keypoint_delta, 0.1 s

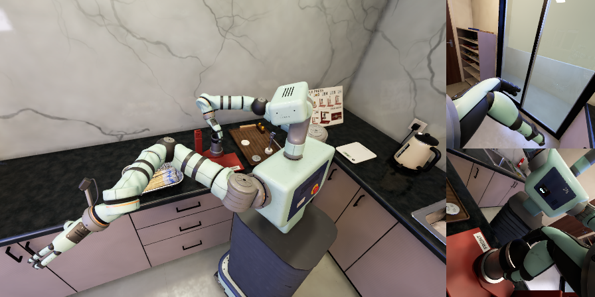R -3 695 918, 1 100 1, 58 0 -81, 52, tips 12 7 105, 18 72 105, 3 71 105. L -394 522 250, -80 57 18, 22 0 97, 81, tips 13 10 103, 18 -89 104, 3 -90 105. Base. Camera 918, 3 64 77, 100 -5 0

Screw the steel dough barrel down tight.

R502500501531501496466501500t502516499i500490500m500496499 L500500500 B500500500
